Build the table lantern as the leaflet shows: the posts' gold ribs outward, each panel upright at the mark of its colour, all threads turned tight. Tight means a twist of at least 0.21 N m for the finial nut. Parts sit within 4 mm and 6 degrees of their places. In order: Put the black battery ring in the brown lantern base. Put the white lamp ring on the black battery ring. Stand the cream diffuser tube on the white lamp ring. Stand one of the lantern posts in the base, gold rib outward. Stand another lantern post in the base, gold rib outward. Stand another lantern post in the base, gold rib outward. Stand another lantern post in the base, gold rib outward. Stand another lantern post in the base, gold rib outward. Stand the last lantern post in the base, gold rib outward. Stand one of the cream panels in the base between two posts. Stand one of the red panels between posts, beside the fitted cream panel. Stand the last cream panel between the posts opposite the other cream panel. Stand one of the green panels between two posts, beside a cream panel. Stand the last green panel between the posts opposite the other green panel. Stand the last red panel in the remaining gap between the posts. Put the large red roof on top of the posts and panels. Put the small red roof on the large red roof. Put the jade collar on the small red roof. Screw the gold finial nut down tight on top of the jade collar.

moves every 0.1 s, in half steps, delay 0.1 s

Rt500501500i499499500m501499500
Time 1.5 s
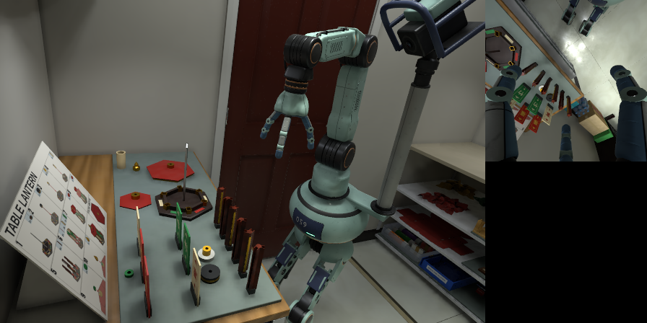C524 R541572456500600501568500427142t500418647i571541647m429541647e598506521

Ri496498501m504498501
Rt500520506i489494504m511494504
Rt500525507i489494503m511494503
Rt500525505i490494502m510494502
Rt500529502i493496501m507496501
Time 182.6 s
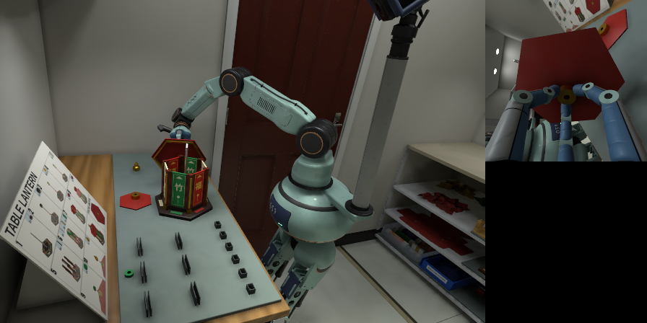C524 R455621529515527405512595529022t500482646i518510646m484510646e502549551

R500480500507496503500
R500460500515492505500
R500438500523486507500
R499424498527484509500
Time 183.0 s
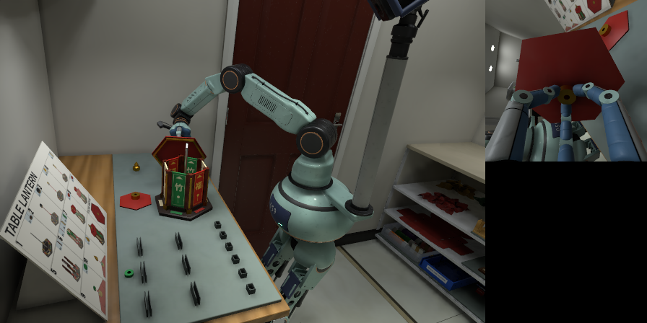C524 R455616529518532407509594534022t500482646i518510646m484510646e503544550

R500420496530482510500
R500422496530482510500
R500426493529482512500
R503434489527482514500
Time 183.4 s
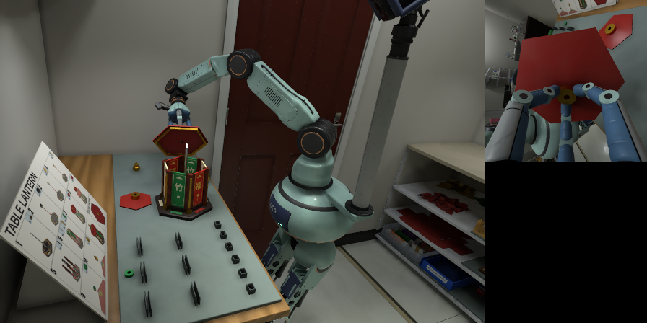C524 R456600529526553419496584554022t500482646i518510646m484510646e508529542

R505440485527482514500
R504446481528482515500
R505454478528482515500
R506458475527482516500
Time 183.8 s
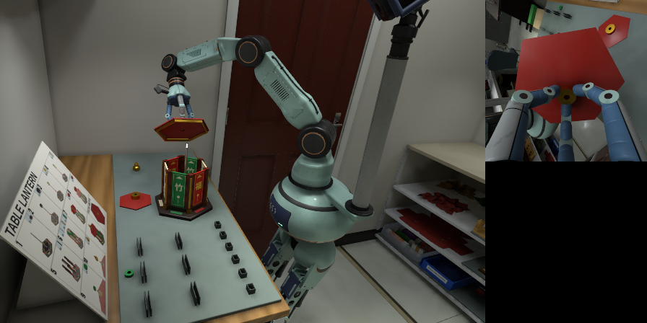C524 R456588527528572437479569569022t500482646i518510646m484510646e514517532

R507462474527482516500t500524487i469484478m531483477
R511466472527484516500
R510468468525484517500
R511470465525482517500
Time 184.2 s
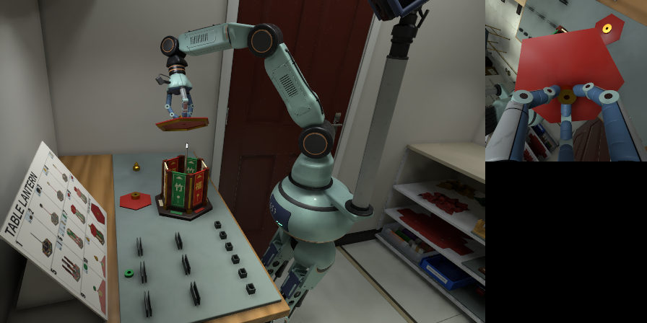C524 R458580521525587457462550578022t500482646i517511646m484510646e523507522

R512474462525482517500
R513478457525484517500
R516482447525484517500
R521490440523484518500
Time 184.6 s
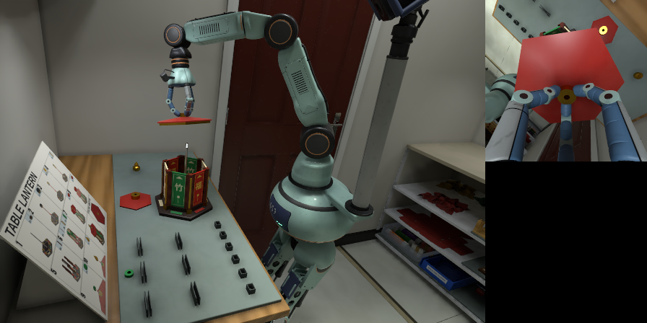C524 R460575513517596478446528579022t500482646i517511646m484510646e534499512

R523500431518486517500
R525508427514490515500
R524516429512490511500
R520520438511492510500
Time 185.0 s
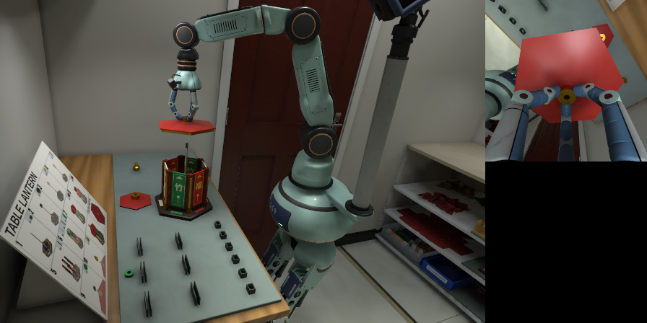C524 R465575499506600494435508576022t500482646i517511646m484510646e546493505

R514524458507494507500
R506526480
R502522492
R501514497
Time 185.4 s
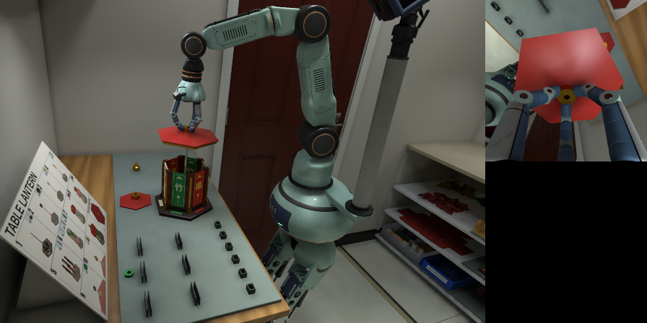C524 R468581490501600500432500573022t500482646i517511646m484510646e550492502

R500506500
hold
hold
hold
R500502500501500502500
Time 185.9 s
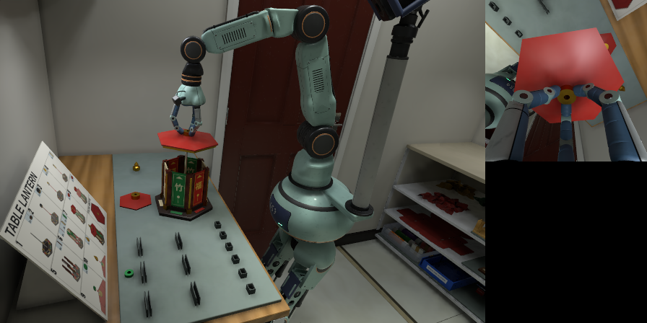C524 R468583489501600500432501573022t500482646i517511646m484510646e549492502

R500506500501498502500t500523487i470483478m532484476
R500508500
R501510502502498499500
R501510502
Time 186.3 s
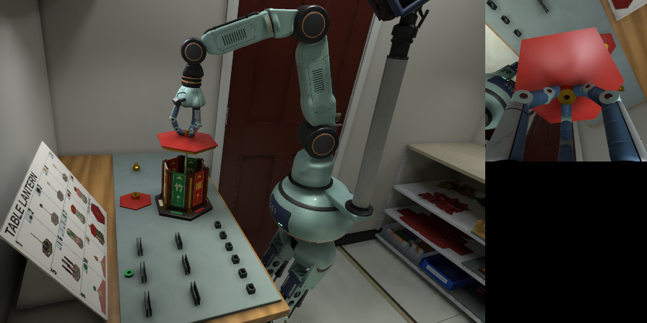C524 R468584489500600500431500572022t500482646i518510646m484510646e549492502

R500510500501498502500
R500510500
R502508499
R500506500
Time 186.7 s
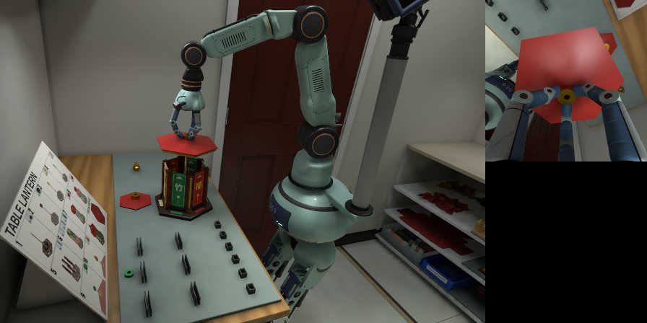C524 R468587490500600501430499572022t500482646i518510646m484510646e549493502

hold
R500500500
hold
hold
R500518500
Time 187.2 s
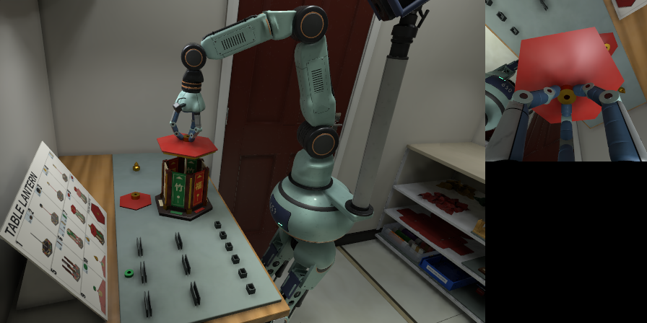C524 R468588490500600501430499571022t500482646i518510646m484510646e548493502

R500540500500502500500
R500556500
R500560500500502500500
R502552499500502500500
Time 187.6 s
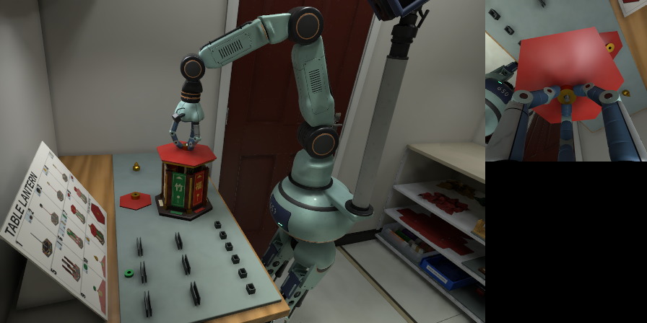C524 R468597490500600501431499572022t500482646i518510646m484510646e545494501

R500538500
R500524500
R500514500t500523488i468484478m531483476
hold
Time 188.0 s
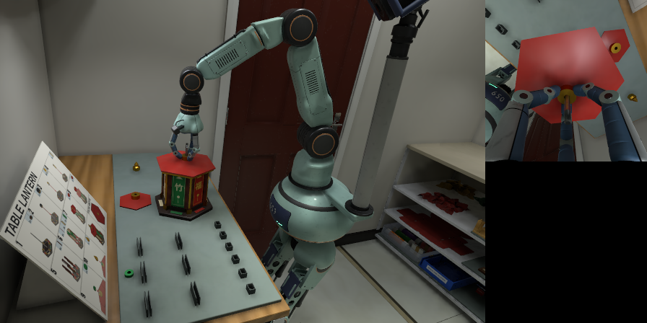C524 R468605489500600501431499573022t500482646i518510646m484510646e541496500

hold
hold
R500500500t500512495i483491491m518491490
Rt500501500i500499500m501500500
Rt500498500i502501500m498501500
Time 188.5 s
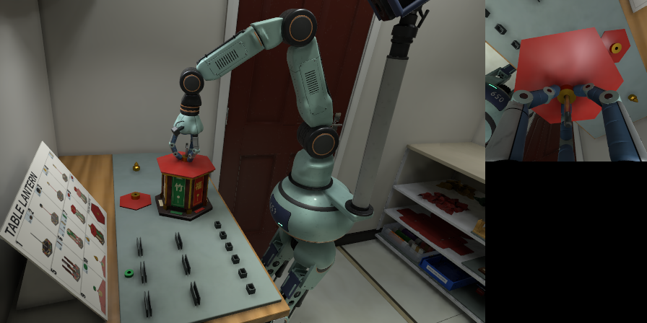C524 R468605490500600501431499573023t500481646i518511646m484510646e541496500

R502498499t500496500i503502500m497502500
R502480499t500491500i507504500m492504500
R496462500t500491500i508504500m492504500
R471458499500502500500i504502500m494503500
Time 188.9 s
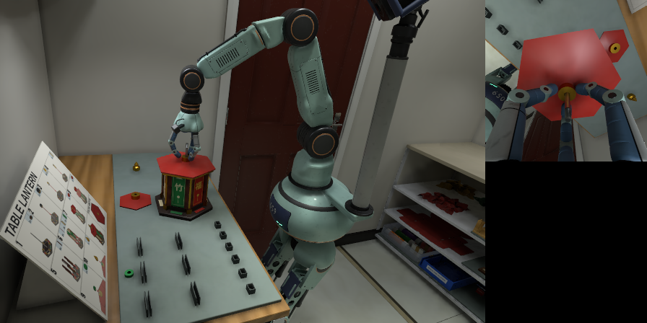C524 R468602489500600501431499573036t500474647i523514646m478513646e542495500

R443468496
R416494494500504500500
R399518493500506500500
R399534493
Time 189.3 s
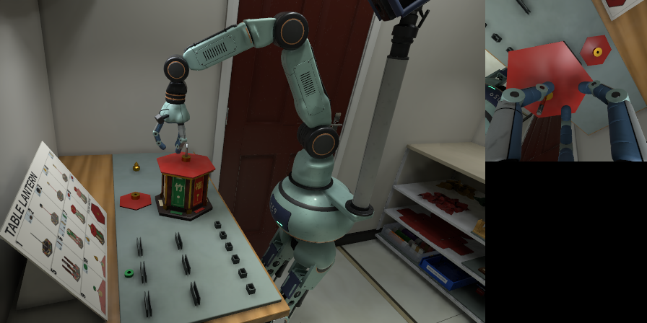C524 R454598488500600501433499574044t500470647i526515646m474515646e535499500

R403544492498504501500
R413560493498504501500
R426576495498504501500
R446590496
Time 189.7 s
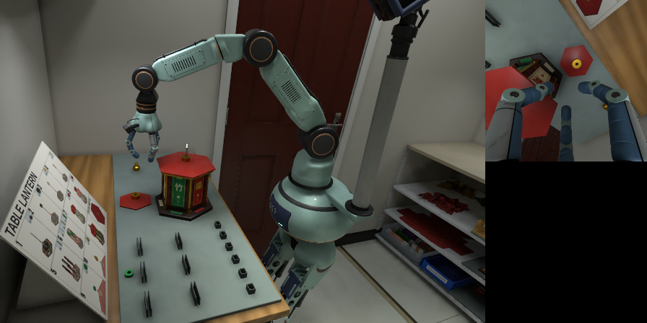C524 R433609487501600500435500576044t500470647i526515646m474515646e515513498

R464602499499502503500
R480594498
R492582498
R499558498
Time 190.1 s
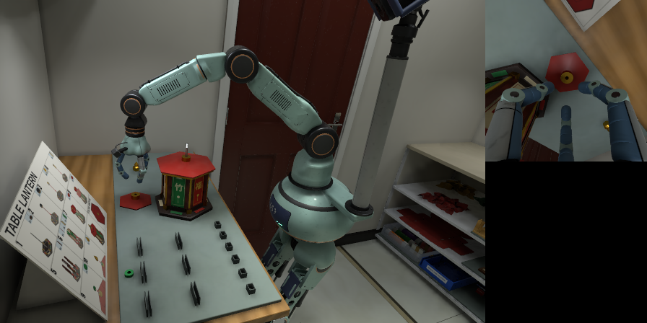C524 R426630486501600500436500577044t500470647i526515646m474515646e503526497

R500542500
R500526500
R500518500
R500508500
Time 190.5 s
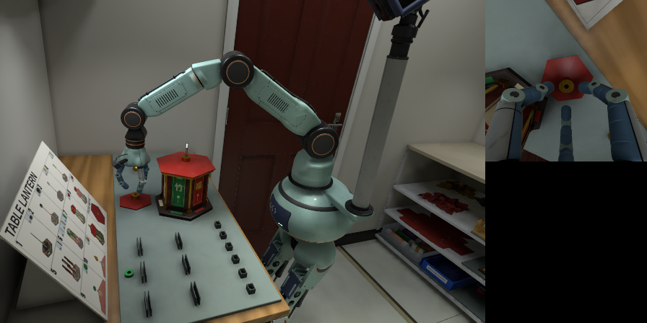C524 R426638486500600500436500577044t500470647i526515646m474515646e500531496

hold
hold
R500512500
R500526500
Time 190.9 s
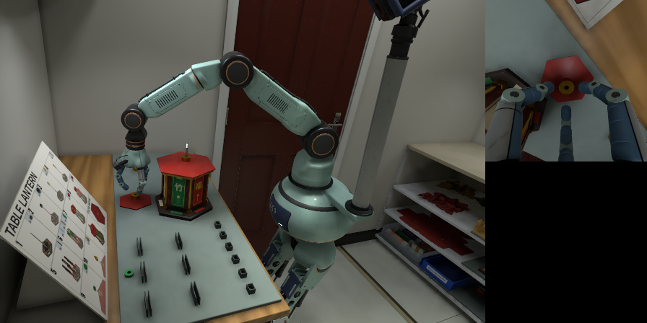C524 R426639486500600500436500577044t500470647i526515646m474515646e500531496

R500530500
R500524500
R500516500
R500510500
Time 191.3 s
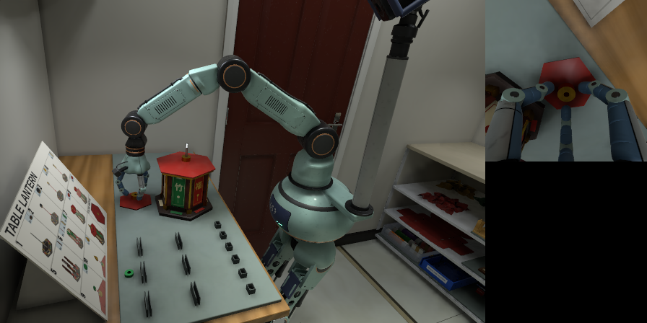C524 R426645486500600500436500577044t500470647i526515646m474515646e498534496

R500506500
R500502500500502500500
hold
hold
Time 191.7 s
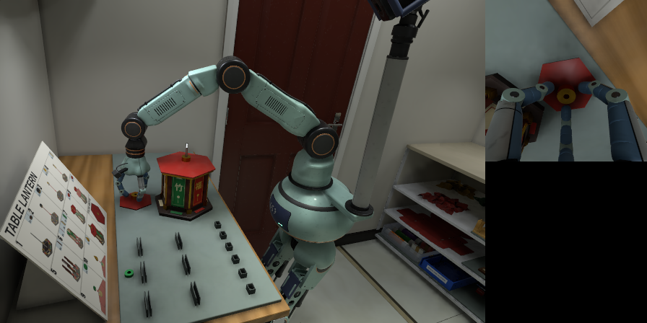C524 R426646486500600500437500578044t500470647i526515646m474515646e498535496

Rt500505500i496497500m504498500
hold
Rt500505500m504498500
Rt500505500i496498500m504498500
Rt500505500i496498500m504498500
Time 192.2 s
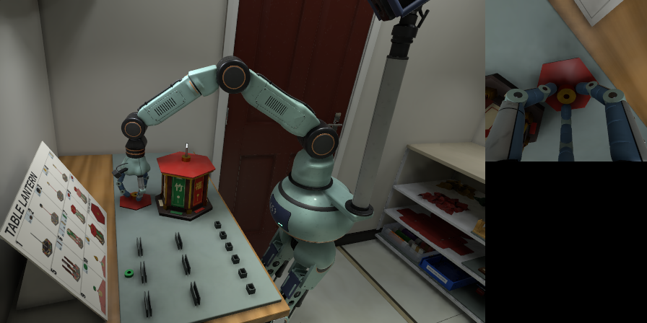C524 R426646486500600500437500578036t500475647i523513646m477513646e498535496

Rt500505500i496498500m504497500
Rt500505500i496498500m504497500
Rt500499500i501500500m504497500
Rt500504498i496497498m504498498
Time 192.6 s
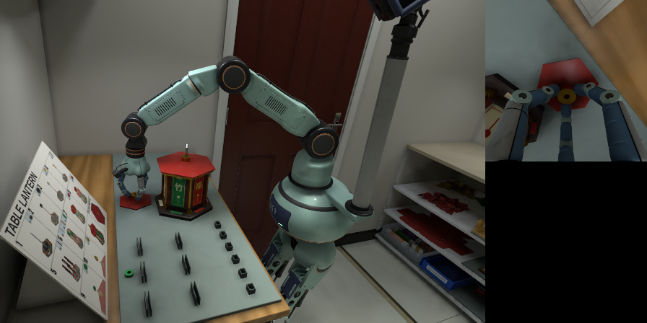C524 R426646486500600500437500578027t500480647i519511647m481511647e498535496

Rt500511494i487492493m512493493
R500502500t500516493i482489491m516491491
hold
R500490500t500514494
R500472500t500513494
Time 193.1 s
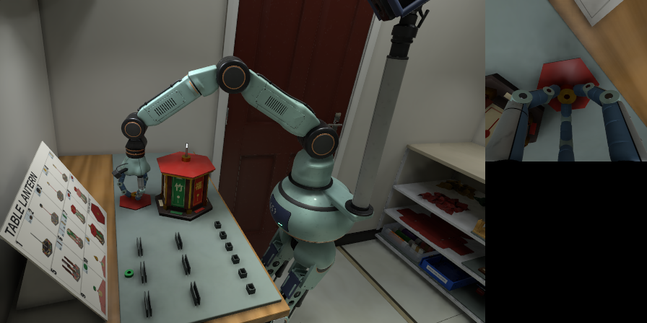C524 R426646486500600500437500578023t500481646i518511646m483510646e498535496

R500448500
R500422500
R501406502
R503400501t500514494i482488490m516490491
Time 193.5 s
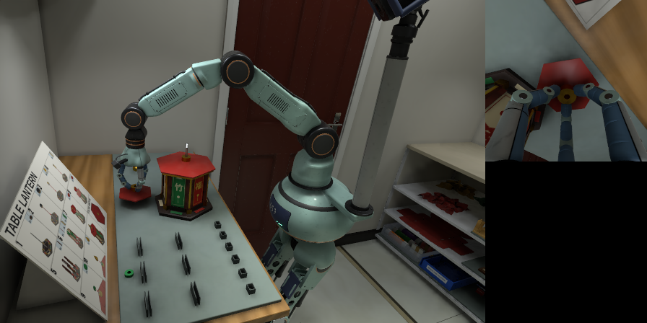C524 R426635486500600500437500578023t500481646i518511646m483510646e501529496

R504396500t500516492i480487488m518489489
R506400499t500518492i478486487m520488488
R510396501t500519491i477485486m521488487
R515398502500498500500
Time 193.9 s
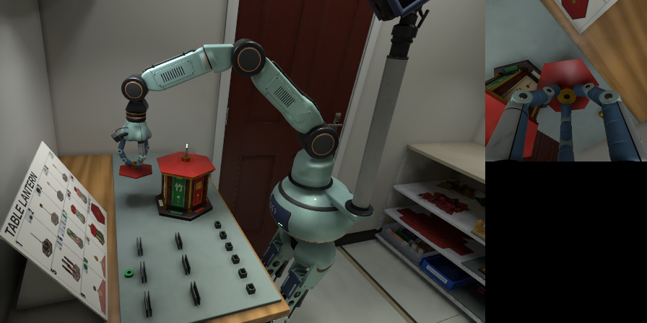C524 R427612486500600500437500578023t500481646i518511646m483509645e508520497

R524402501
R535404504501498497500
R554416504501496497500
R574440505
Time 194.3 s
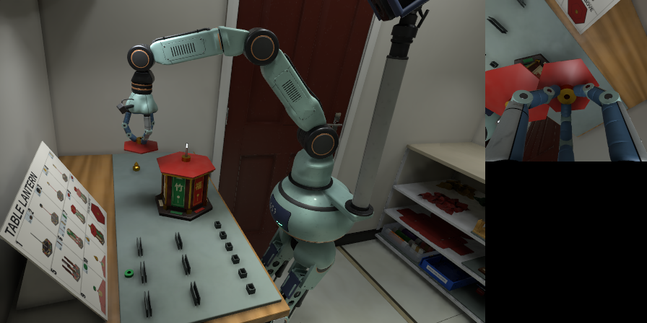C524 R432590487500600500436500577023t500481646i517511646m483510645e517511498

R590464508500496500500
R600482508500494500500
R594498507
R579510505501496497500i478484485
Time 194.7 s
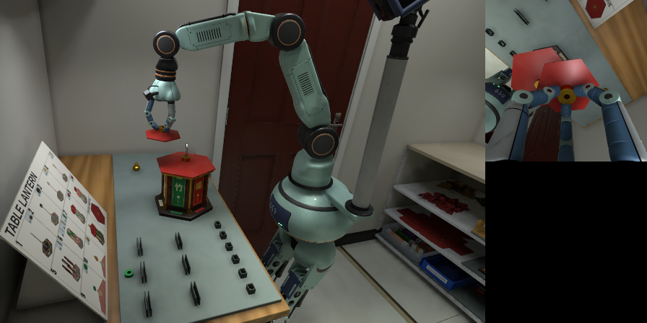C524 R451581488499600500433499574023t500481646i517511646m483510645e536498500

R560514505
R540510503
R527506502
R517506501
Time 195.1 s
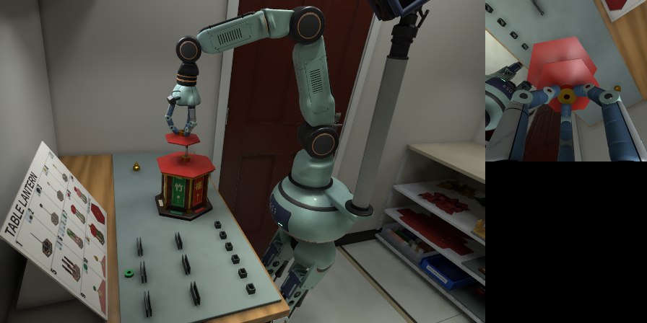C524 R465583489499600500432500573023t500481646i517511646m484509645e547493502

R510504501
R503502501500498500500
R500500500
hold
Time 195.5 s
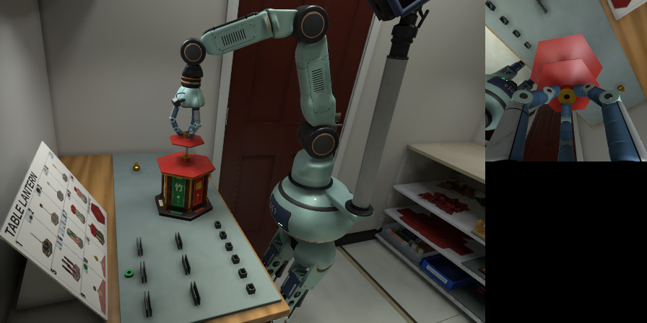C524 R468584490500600500431500573023t500481646i517511646m484509645e549493502

hold
R501502502i478483486m521489488
R503504501496498500500
R503506501494496501500
R500510500
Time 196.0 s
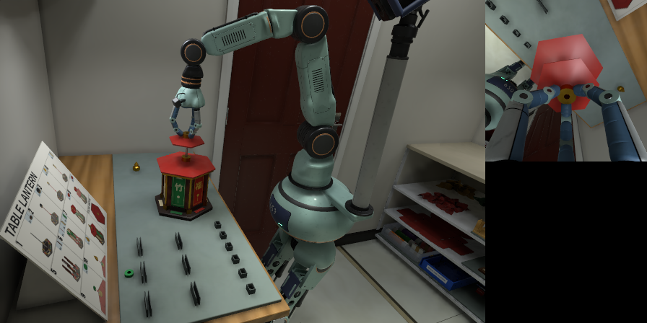C524 R468585490500600499431501572023t500481646i518510646m484510645e549492502

R500512500498498501500
R500510500
R500510500
R502508499
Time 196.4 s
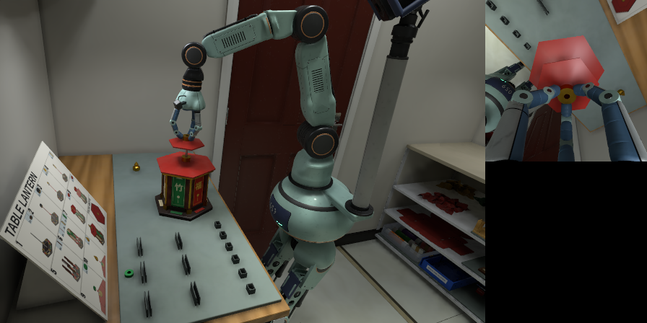C524 R468587490499600497430501571023t500481646i518510646m484510645e549493502

hold
hold
R500502500
R500512500
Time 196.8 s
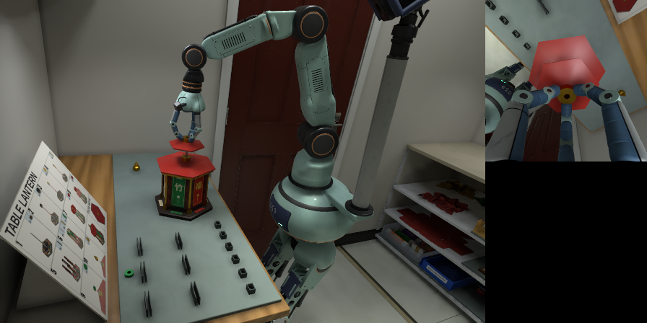C524 R468588490499600497430501571023t500481646i518510646m484510645e549493502

R500524500500502500500
R498532501500504500500
R500534500500504500500
R500528500
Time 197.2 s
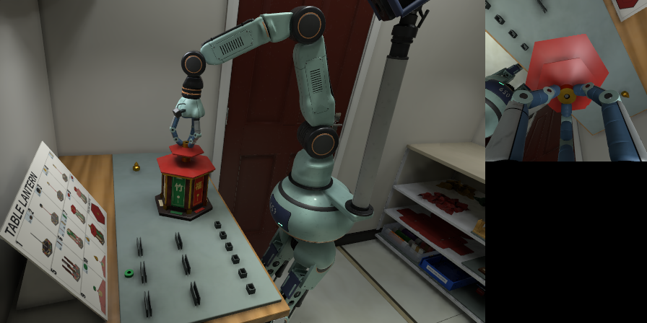C524 R468594490499600497431502572023t500481646i518510646m484510645e547493502

R500520500
R500514500
R500510500
R500506500t501519490i477484485m519488489
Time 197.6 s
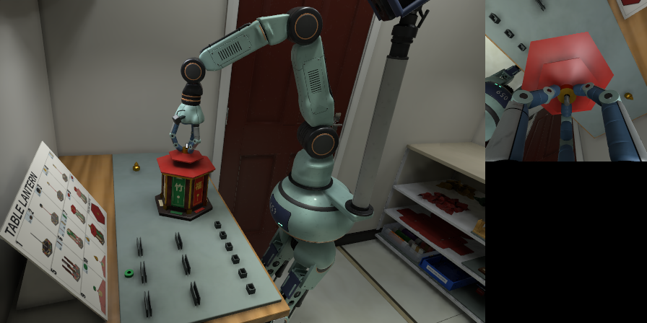C524 R468598490499600497431502573023t500481646i518510646m484510645e545494502

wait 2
Rt501515493i483488490m516490492
Rt501498502i496496500m500499502
Rt500467507i524513507m476513507
Rt500451504i539523505m459524505
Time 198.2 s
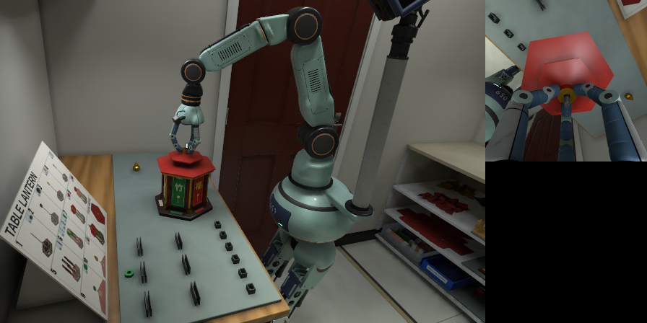C524 R468598490499600497431501573026t500479648i519511647m483510647e544494502

Rt500452499i547528498m452528498
Rt500469495i534520494m466519495
Rt500482495m481511494
Rt500492497
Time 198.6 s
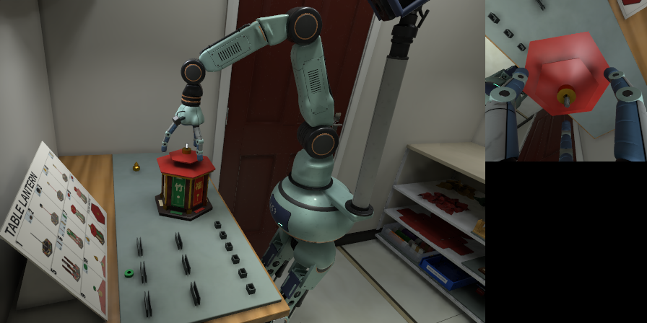C524 R468599490499600497431501573136t500424649i567538649m434538649e544494502

Rt500495498
Rt500498499i501501499
hold
R499488498t500513500i490494499m511494500
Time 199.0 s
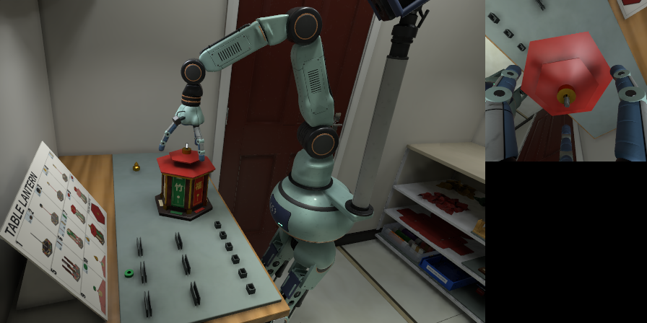C524 R468599490499600497431501573142t500417646i571541647m429541646e544494502

R501470497i490494500
R497458483500488500500t500511500i491495500m510494500
R491456456502470499500t500507500i491495500m510494500
R485464434503458501500t500505500i490495500m510494500
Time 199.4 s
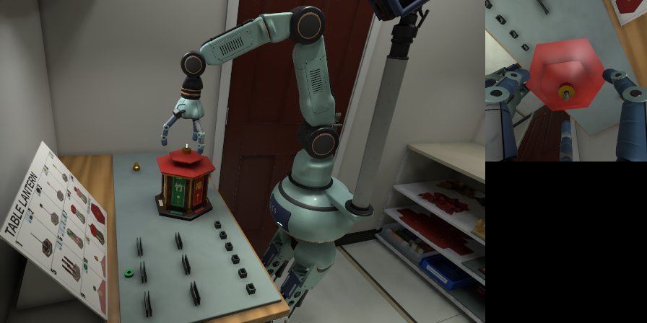C524 R467591487499600497426501568121t500431647i560535647m441534647e546493501

R483478423503450501500t500505500i491495500m510494500
R482494419503446501500t500506500i491495500m510494500
R481512420503446501500t500507500i491494500m510494500
R482526426501450502500t500508500i490494500m510494500
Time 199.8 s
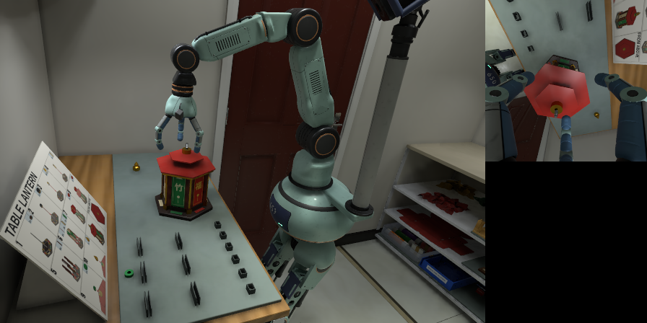C524 R464588470499600499406500535098t500439647i549528647m454527647e543495497

R483538428501452502500t500508500i490494499m510494495
R485546431502454503500t500509500i490494494m510494491
R486550433500456504500t500508500i489494490m511493487
R487552437499458503500t500509498i489494487m510494490
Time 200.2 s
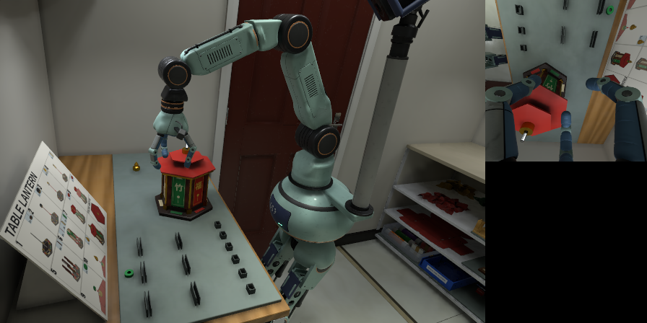C524 R460597454498600501400498498070t500449647i535520643m467519640e535501489

R485556439499458503500t500512492i490495491m510495494
R486556440499460503500t500512489i491495495m503499498
R488556439500460504500t500512489i498499499m504498500
R487556437500458504500t500510493i497498500
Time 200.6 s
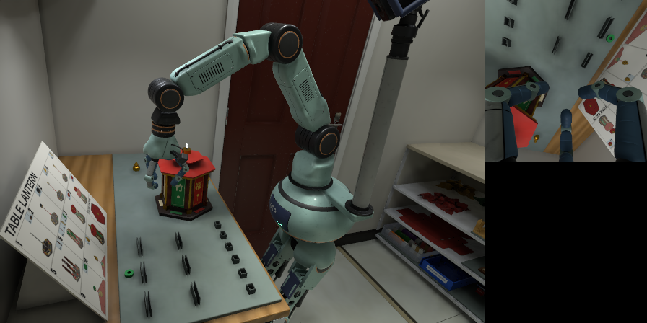C524 R457609440496600500406497467044t500464638i523514633m477514632e528507481

R487556437499458503500t500508496
R485554439499460503500t500505499i500499500m500499500
R486556440500458504500t500497502i495497497m505497497
R488556439500458504500t500495501i499500500m501500500
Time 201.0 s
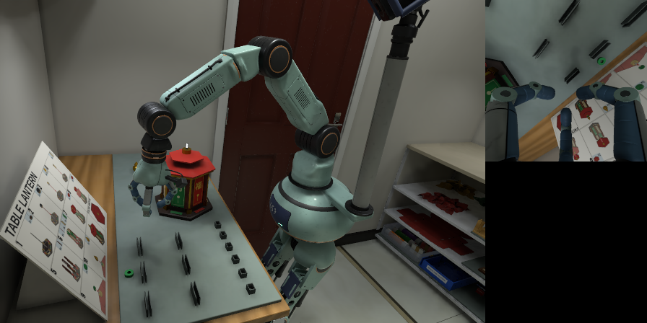C524 R454621427495600499421495439035t500473633i522513633m479512633e521517472

R487556437502458503500t500504499i499500500m501500500
R485554439501460502500t500505498i501501501m498501501
R485556439499458503500t500505499
R488554444499462503500
